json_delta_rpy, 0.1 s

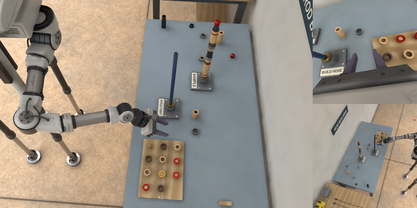R 742 -276 65, 74 1 -67, 1 -100 0, 45. Base. Camera 715 -832 1267, -1 49 -87, 100 2 0

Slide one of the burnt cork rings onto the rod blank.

{"arm": {"position": {"x": -2.6, "y": -15.8, "z": 3.8}, "rotation": {"roll": 0.0, "pitch": 0.2, "yaw": -2.1}}}
